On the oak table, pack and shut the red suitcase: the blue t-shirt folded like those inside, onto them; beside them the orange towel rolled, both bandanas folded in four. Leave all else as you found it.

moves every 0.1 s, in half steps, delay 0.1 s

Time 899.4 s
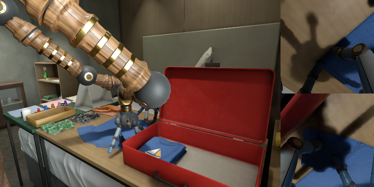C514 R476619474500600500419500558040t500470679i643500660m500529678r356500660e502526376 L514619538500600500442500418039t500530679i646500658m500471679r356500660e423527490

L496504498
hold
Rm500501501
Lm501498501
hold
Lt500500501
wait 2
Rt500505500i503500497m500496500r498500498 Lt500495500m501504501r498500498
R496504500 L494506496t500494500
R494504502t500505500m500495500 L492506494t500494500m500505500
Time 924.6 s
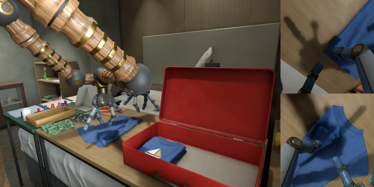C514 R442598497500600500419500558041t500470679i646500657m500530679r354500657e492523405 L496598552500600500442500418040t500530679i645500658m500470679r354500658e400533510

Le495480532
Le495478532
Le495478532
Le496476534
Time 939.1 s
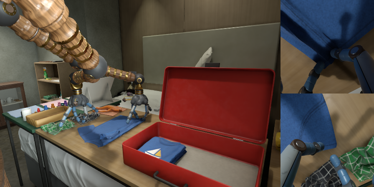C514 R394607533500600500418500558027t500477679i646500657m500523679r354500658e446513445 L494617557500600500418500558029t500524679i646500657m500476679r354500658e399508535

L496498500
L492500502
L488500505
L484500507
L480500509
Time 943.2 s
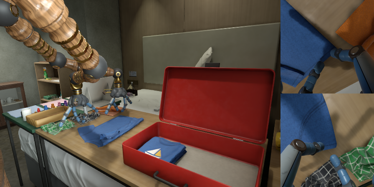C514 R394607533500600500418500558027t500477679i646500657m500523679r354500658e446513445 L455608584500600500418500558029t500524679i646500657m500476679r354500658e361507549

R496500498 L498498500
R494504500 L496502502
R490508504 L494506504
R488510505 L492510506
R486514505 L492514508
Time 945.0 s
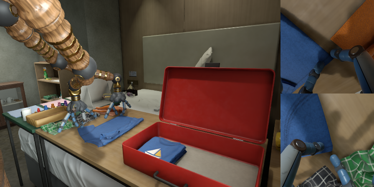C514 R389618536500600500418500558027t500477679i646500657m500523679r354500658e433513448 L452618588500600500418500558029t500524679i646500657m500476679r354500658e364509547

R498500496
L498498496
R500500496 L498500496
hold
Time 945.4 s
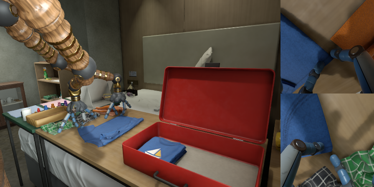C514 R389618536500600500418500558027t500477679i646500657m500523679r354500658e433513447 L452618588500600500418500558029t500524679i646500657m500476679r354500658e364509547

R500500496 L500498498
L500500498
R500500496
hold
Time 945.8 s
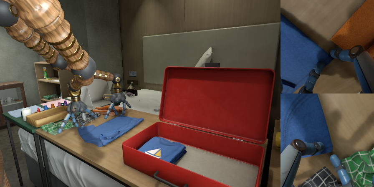C514 R389619536500600500418500558027t500477679i646500657m500523679r354500658e433513447 L452619588500600500419500558028t500524679i646500657m500476679r354500658e364510546

hold
hold
Rt500505500m500495500 L500498496t500496500m500505500
R502498494 L502498494
R504498492t500505500m500495500 L504498494t500496500m500505500
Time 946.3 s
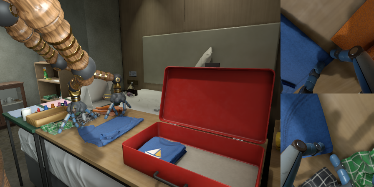C514 R389619536500600500418500558021t500480679i646500657m500520679r354500658e433513447 L452619587500600500418500558022t500521679i646500657m500480679r354500658e364510546

R506498492t500505500m500495500 L504498494t500495500m500505500
R506498492t500505500m500495500 L504498494m500505500
R504498492t500505500m500494500 L502498494t500495500m500505500
R504500494t500505500m500494500 L502498494t500495500m500505500
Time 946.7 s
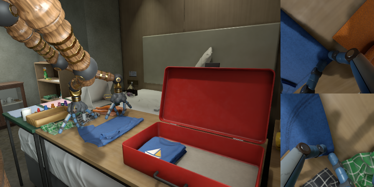C514 R390619535500600500418500558009t500487679i646500657m500515679r354500658e435514447 L454619587500600500418500558011t500516679i646500657m500486679r354500658e365510546

R504502494t500505500m500494499 L504498494t500495500m500505500
R504500492t500505500m500493499 L504500492t500495500m500505500
R504500492t500505500m500493501 L504502492t500495500m500505500
R502502494t500505500m500492501 L502502494t500495500m500506502
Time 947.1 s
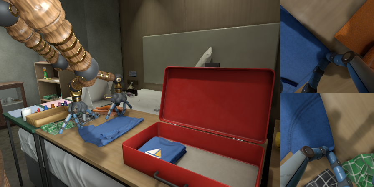C514 R391619535500600500418500558000t500492680i646500657m500510681r354500658e436514446 L455619586500600500418500558000t500510679i646500657m500492679r354500658e366510546

Rt500507500m500495499 L500504496t500494500m500506502
Rt500506497i499500502m500488495r502500501 Lt500493500m500505500
R500504494t500512492i495500504m500480489r507500506 L498506498t500491498i499500501m500506498
Rt500516489i492500506m500474485r508500506 Lt500488492i495500505m500515492r505500504
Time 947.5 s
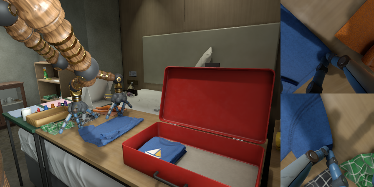C514 R391618534500600501418500558000t500492681i644500659m500506682r357500660e436514446 L455618586500600500418500558000t500508682i646500657m500494682r354500658e366510546

Ri492500506r508500506 L500506496t500484489i493500506m500523487r507500506
R502502496i492500506r508500506 Lt500483489i492500506m500525486r508500506
Ri492500505r508500505 Li492500506r508500506
Ri492500505r508500505 Li492500506r508500506
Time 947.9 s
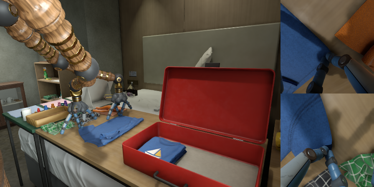C514 R391619534500600500418500558000t500492681i633500667m500505681r367500667e437514446 L455618586500600500418500558000t500509681i637500665m500496681r363500665e366510546

Ri492500505r508500505 Li492500505r508500505
Ri493500504r508500504 Li492500505r508500505
R502500494500500502500i493500504r508500504 L498502496i492500505r508500505
R504494494i494500504r507500504 L500500496502500502500i492500505r508500505
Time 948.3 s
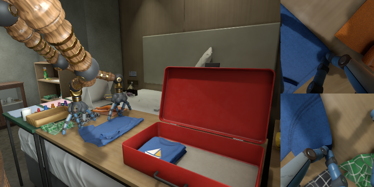C514 R391618534500600500418500558000t500492681i624500672m500505681r378500673e437515446 L455618586500600500418500558000t500509681i627500671m500496681r373500671e366510546

R506486492502500504500i495500503 L502496494i491500505r509500505
R506476490504500506500i494500503r505500503 L504490492504502504500r508500504
R511470488506500506500i494500503 L504484492506502506500
R513466487506500508500 L506482492506500506500i497500501r504500502
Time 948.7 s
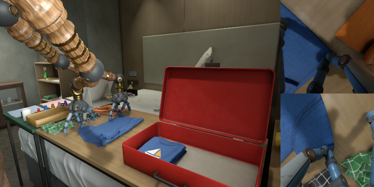C514 R393614533496600503418495557000t500492681i618500676m500505681r383500677e445517442 L456617585496600503419496559000t500509682i619500676m500496681r382500676e367509546

R515466485504500508500 L506482492506500508500t500482489r502500501
R515468485504500508500 L508484490506500508500i497500501
R517468485506500508500t500503498i510500495m500501498r491500495 L508484490506500508500
R519470485506500508500i519500490r482500490 L508486490508500508500i499500500
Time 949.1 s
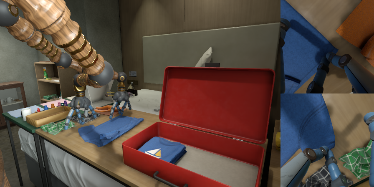C514 R396607530490599507419488557000t500492681i618500676m500506682r382500676e456520436 L457614584491599507419488558000t500510681i616500677m500497681r384500677e371507547

R521472483504500508500i521500487r479500487e539504478 L508486490508500508500
R521472481504500508500i517500489m500497496r483500489 L511486488506500508500t500496498i504500498m500501500r497500499
R521472481504500508500t500501499i511500492r489500492 L510486490506500508500t500497497i515500492m500497498r486500492
R521474481504500506500t500501499i506500495m500495497r494500495 L511488488506500508500i521500488r480500488
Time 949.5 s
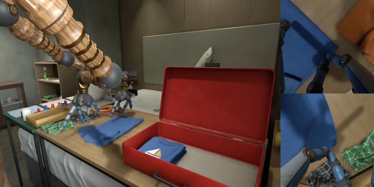C514 R401601527484598511420481557000t500494679i641500662m500510681r359500662e465522430 L459611583484598512420481557000t500510681i620500674m500494682r379500675e376505547

R525476481506500506500t500501499m500494497 L511490488506500508500i520500488r480500487
R525478479506500508500t500502498m500493496r499500500 L511492488506500508500t500496497i513500491m500504496
R527480477504500508500r502500502 L511494488506500508500t500496498i503500497m500506496r496500497
R529482477504500508500i503500497m500493496r504500503 L510494490506500508500t500496498i497500502r503500502
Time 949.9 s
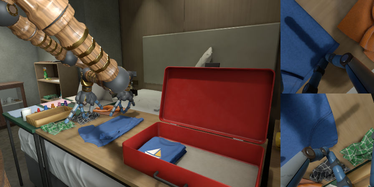C514 R406596523479597515421474556000t500494678i639500664m500509680r357500660e472525422 L462610581478596515422474556000t500508679i639500663m500492680r360500663e382504546

R527486477506500508500t500503499i502500498m500492496r506500504 L510494490506500508500i495500504r505500504
R527488475506500508500i501500499r506500505 L510494490508500508500r505500504
R529488475506500508500m500493496r505500504e526510459 L511496488508500508500i496500503r504500503
R529490475506500508500t500502498m500494496 L511496488506500508500t500497498i497500502r503500502
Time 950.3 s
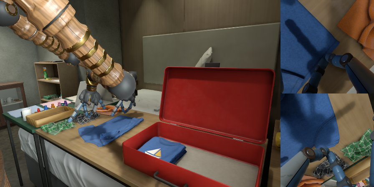C514 R412593519473594519423467555000t500494679i636500666m500509680r364500666e478529412 L464609579472594520423466555000t500507679i635500667m500491680r366500667e389503544

R529490477506500508500t500501499r501500500 L508498490506500506500i497500502r502500501
R525494479504500508500t500502498m500493496 L506498490506500506500
R521496483504500506500r501500500 L504498492504500506500m500505497
R515496487i503500497r502500501 L504498492t500498499
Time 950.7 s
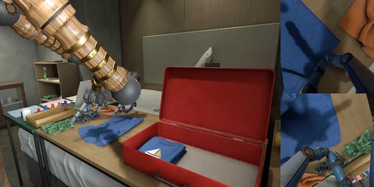C514 R418592515467592523425460553000t500494678i635500667m500509680r366500666e481533403 L466609578468592523425460553000t500507678i632500668m500492679r368500668e394502541

R510498490500500502500t500502499i503500498r502500502 L502498494502500502500
hold
Rm500494496r501500501 Lt500498498
Rt500502499i502500498 Lr501500500
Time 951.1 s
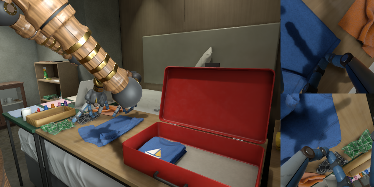C514 R419592514466591523426459553000t500493678i637500666m500509680r368500668e482533401 L466609578467591523426459553000t500508678i632500668m500492679r368500668e396502541

hold
R498498498t500499500i503500498m500497498r499500499 Lt500500499i501500499m500502498r499500499
R496498500t500489501m500507500r493500495 L498496498500496498500t500510501i506500495m500491500r493500496
R492500504500500498500t500483501i512500490m500520501r488500491 L496496500500490496500t500516500i512500491m500479501r487500491
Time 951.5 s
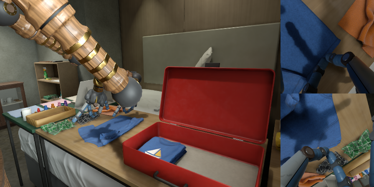C514 R419592514467591523426459553000t500490678i636500666m500510679r366500667e482533402 L466609578467592523425460552000t500511678i633500667m500491678r366500667e395502541

R486502505498500496500t500479501i510500492m500522500r489500491 L494496500500486494500t500521501i511500492m500478501r488500491
R482504509496500494500t500485500i508500493m500516500r492500494 L494496500500482494500t500514500i508500494m500485500e502498500
R481504511496500494500m500507500 L492496502500478492500t500506501
R477504513496500494500t500498500 L492496504500474490500t500501500m500498500
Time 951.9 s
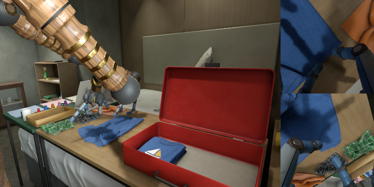C514 R416593517470593521424464554042t500469679i646500658m500531679r354500657e480531407 L465609578469593519417463541041t500531679i646500658m500470679r355500658e393503542

R475508513494500492500 L490496502500470490500t500499500
R475508513494500492500m500499500 L490494502500470490500m500501500
R477508515496500492500t500501500 L488496503500470490500
R477510515496500492500 L488496501500470490500
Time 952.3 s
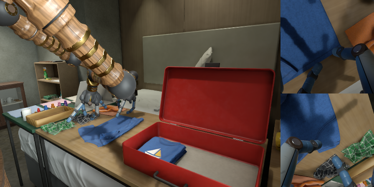C514 R411595520476596516422471555042t500469679i646500657m500530679r354500657e476528416 L463609579472595512407470521040t500530679i646500658m500470679r355500658e388504543

R477512513494500492500t500501500 L488496501500470490500t500499500m500501500
R479512511494500492500 L488496503500470490500
R479514511496500490500 L488498503501470488500e480506505
R481514511496500490500 L488496501501470488500
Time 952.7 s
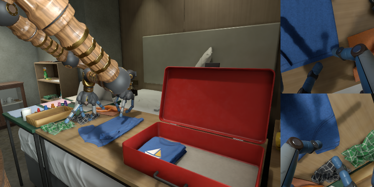C514 R406599524482598512420478556040t500470679i646500657m500530679r354500657e470525424 L461609580478597507402478498038t500529679i646500658m500471679r355500658e382506544

R482514509496500492500 L486496501500468490500
R484514509494500492500 L486498501500470490500
R484516509494500492500 L486498501500470490500
R484514509496500492500 L486496501500470490500
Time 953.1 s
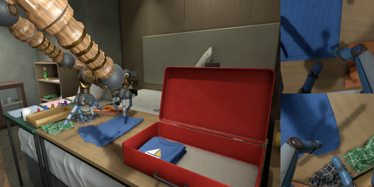C514 R403603526488599508419486557040t500470679i646500657m500530679r354500657e463522431 L458609581485599503404486474038t500529679i646500658m500471679r355500658e374509544

R484514507496500492500 L486498501500470490500
R486516507496500492500e468480533 L488498501501470488500
R488518507496500494500 L488496501503470488500
R488520507496500494500 L486496501502470490500e472512497
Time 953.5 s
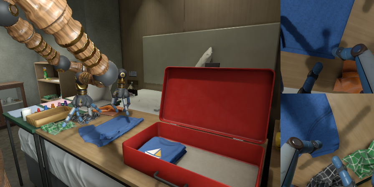C514 R400607529494600504419493558040t500470679i646500657m500530679r354500657e457518437 L456608582493600501412494453038t500529679i646500658m500471679r354500658e366513543

R488522507496500494500 L484498501500470490500e472512497
R488522505498500494500 L486498501500470490500e474514493
R490524504498500496500 L486502501500468492500e480516491
R492524502498500496500 L484510501500470496500
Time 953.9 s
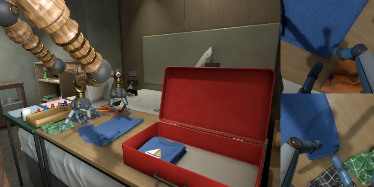C514 R397612530498600501418498558040t500470679i646500657m500530679r354500657e449517441 L453609583499600500426500433038t500529679i646500658m500471679r354500658e359517542

R496524500498500496500 L484520501500472498500
R498520498 L486526501500474500500
R500516498 L492528500500480500500
R500512496 L498524498502488500500
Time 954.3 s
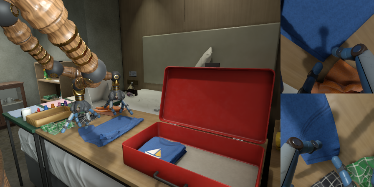C514 R397617531500600500418500558040t500470679i646500657m500530679r354500657e445517442 L450614584500600500440500420038t500529679i646500658m500471679r354500658e358520539

R500508496 L498520496
R500504496 L498514496
L498508498500500500500
L500504498
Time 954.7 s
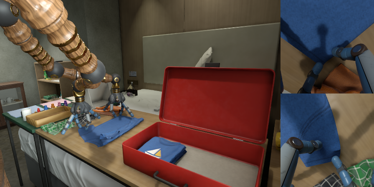C514 R397619531500600500418500558040t500470679i646500657m500530679r354500657e444517442 L450618584500600500442500419038t500529679i646500658m500471679r354500658e359522538

R500500498 L500500498
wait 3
R500500496
R500502496 L500500498
L500502498
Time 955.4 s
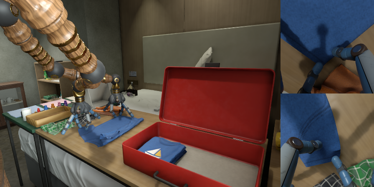C514 R397619531500600500418500558040t500470679i646500657m500530679r354500657e444517442 L450619584500600500442500419038t500529679i646500658m500471679r354500658e360522538

Rm501500500 Lm499500501
hold
R500504496 Lm499499501
L498502496
hold
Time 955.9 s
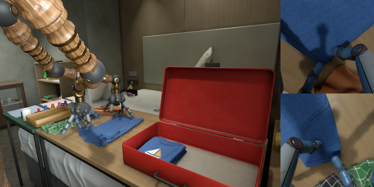C514 R397619531500600500418500558039t500471679i646500657m500529679r354500657e444517442 L450619584500600500442500419037t500529679i646500658m500472679r354500658e360522538

Rt500499500
hold
Rt500502500m500498500 Lt500498500m500502500
Rt500504501m500496501 L498502496t500496500m500505500
R502502494 L496502494t500496500
R504502492t500504500m500496500 L494502492t500496500m500504500
